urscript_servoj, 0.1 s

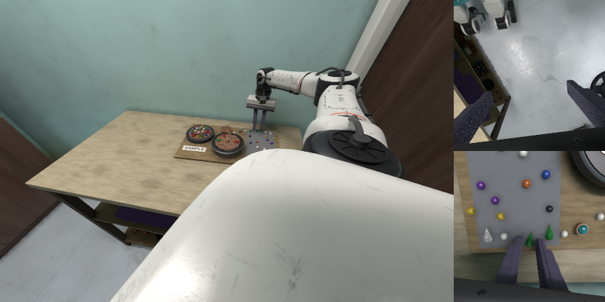R joints 89 92 -99 59 -85 81 -133, 293 -732 27, 0 0 -100, 99 16 0, 24. L joints -23 147 49 66 136 -115 23, 417 308 455, 0 0 -100, 0 100 0, 128. Torso joints 329. Base. Head -61 43. Camera 110 -73 483, 36 -64 -68, -87 -49 0
servoj([1.5533, 1.6108, -1.7336, 1.0329, -1.4781, 1.4167, -2.3213]) # right
rq_move(208) # right
servoj([-0.4025, 2.5587, 0.8539, 1.1566, 2.3760, -2.0075, 0.4023]) # left
rq_move(0) # left
set_torso([0.329])
set_base([0.000, 0.000, 0.0000])
set_head([-1.0629, 0.7492])

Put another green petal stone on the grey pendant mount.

servoj([1.5494, 1.6101, -1.7370, 1.0317, -1.4738, 1.4110, -2.3222]) # right
rq_move(234) # right
set_base([0.000, 0.000, -0.0002])
